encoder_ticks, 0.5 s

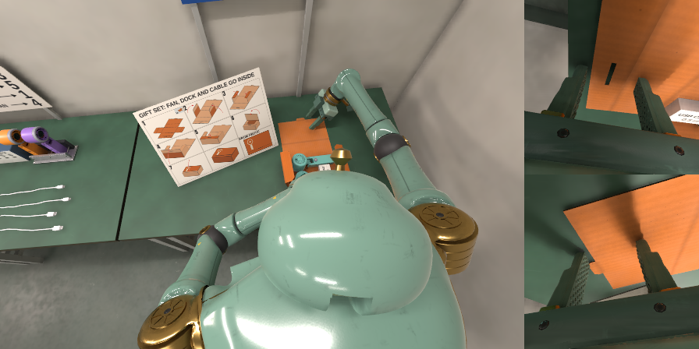R joints 64 28 -31 48 105 -108 -41, 632 -285 18, 7 50 -87, -97 22 5, 52. L joints 47 -3 -76 108 76 -108 23, 279 -162 18, -4 -43 -90, 97 -22 6, 52. Torso joints 270. Base. Camera 108 62 804, 42 -9 -90, -33 -94 -6
2781,2366,1696,2592,3240,824,1587,52,2587,2018,1185,3277,2910,816,2314,52,270,0,0,2048

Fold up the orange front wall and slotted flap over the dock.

2756,2380,1697,2637,3246,825,1608,52,2594,2014,1193,3257,2913,826,2295,52,270,0,0,2048
